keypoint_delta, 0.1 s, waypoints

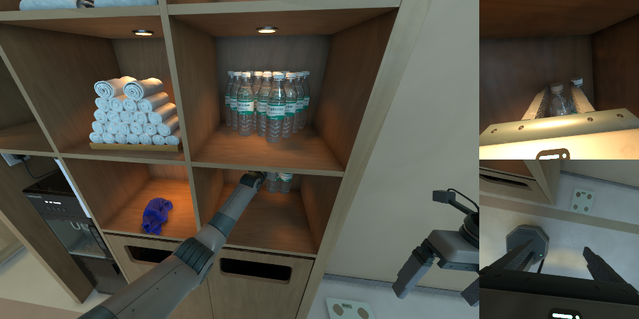R 412 434 196, 0 100 0, 99 0 -10, 128. L 180 427 797, 54 -1 84, 84 1 -54, 53. Base. Head 6 29. Camera 1508, 0 48 88, 100 0 0

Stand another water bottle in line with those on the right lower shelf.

R500500500499499500499500500 L480496422499497501499497501 B500500500 E497498
